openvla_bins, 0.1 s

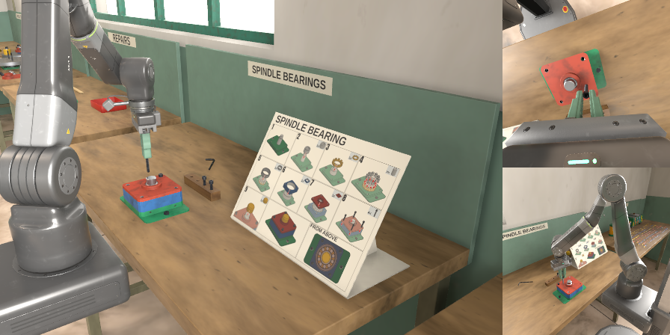R -292 -41 1305, 1 93 36, -39 -33 86, 12. Base. Camera 576, -2 -93 -37

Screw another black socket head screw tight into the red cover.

119 130 124 128 92 115 0 128 128 128
